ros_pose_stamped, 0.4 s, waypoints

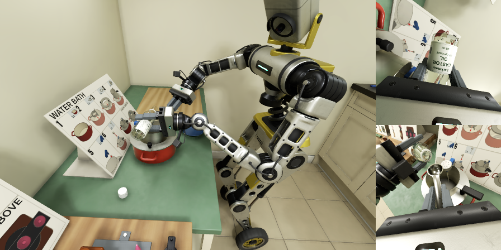R 488 1 178, 65 50 -57, 61 -79 0, 16. L 589 112 194, 99 -15 -8, 12 25 96, 49. Base. Camera 496 646 530, -12 -83 -55, -99 12 3
right_pose: {position: {x: 0.4880, y: 0.0010, z: 0.1785}, orientation: {x: -0.838, y: -0.287, z: -0.439, w: 0.149}}
right_gripper: {position: 0.0162}
left_pose: {position: {x: 0.5886, y: 0.1122, z: 0.1936}, orientation: {x: 0.487, y: 0.550, z: 0.370, w: 0.568}}
left_gripper: {position: 0.0494}
base: {forward: 0.0000, left: 0.0000, turn_left: 0.000}

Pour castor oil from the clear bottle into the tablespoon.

right_pose: {position: {x: 0.4877, y: 0.0008, z: 0.1788}, orientation: {x: -0.838, y: -0.287, z: -0.440, w: 0.149}}
right_gripper: {position: 0.0088}
left_pose: {position: {x: 0.5885, y: 0.1123, z: 0.1940}, orientation: {x: 0.487, y: 0.550, z: 0.369, w: 0.569}}
left_gripper: {position: 0.0406}
